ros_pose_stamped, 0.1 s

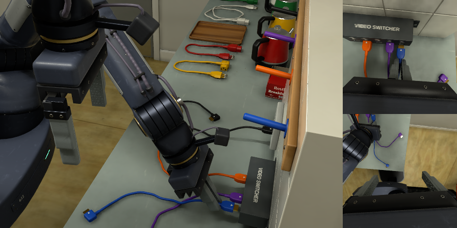R 402 -194 344, 0 0 -100, 0 -100 0, 110. L 586 -69 62, 50 -10 -86, -18 -98 0, 6. Camera 561 -557 648, -10 79 -60, 99 12 0
right_pose: {position: {x: 0.4018, y: -0.1935, z: 0.3438}, orientation: {x: -1.000, y: 0.000, z: 0.001, w: 0.001}}
right_gripper: {position: 0.1100}
left_pose: {position: {x: 0.5865, y: -0.0686, z: 0.0618}, orientation: {x: 0.961, y: -0.089, z: 0.262, w: 0.025}}
left_gripper: {position: 0.0056}

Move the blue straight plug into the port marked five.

right_pose: {position: {x: 0.4017, y: -0.1937, z: 0.3438}, orientation: {x: -1.000, y: 0.000, z: 0.001, w: 0.000}}
left_pose: {position: {x: 0.5871, y: -0.0690, z: 0.0617}, orientation: {x: 0.961, y: -0.089, z: 0.262, w: 0.025}}
left_gripper: {position: 0.0000}
